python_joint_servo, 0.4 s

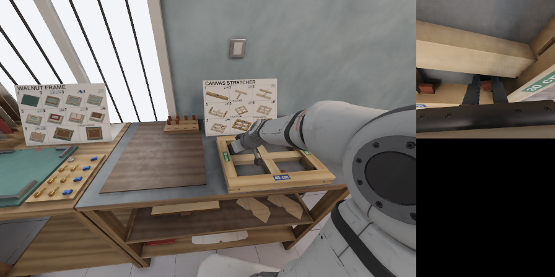R joints -9 0 125 33 27 127, 520 131 18, 46 33 -83, -59 81 -1, 19. Torso joints 255. Base. Camera 9 166 461, 79 15 -60, 18 -98 0
arm.servo_j([-0.160, 0.001, 2.183, 0.579, 0.480, 2.214])
arm.gripper.move(0.019)
torso.move(0.255)
base.move(0.000, 0.000, 0.000)

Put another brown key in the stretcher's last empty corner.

arm.servo_j([-0.169, 0.017, 2.163, 0.571, 0.477, 2.230])
arm.gripper.move(0.017)
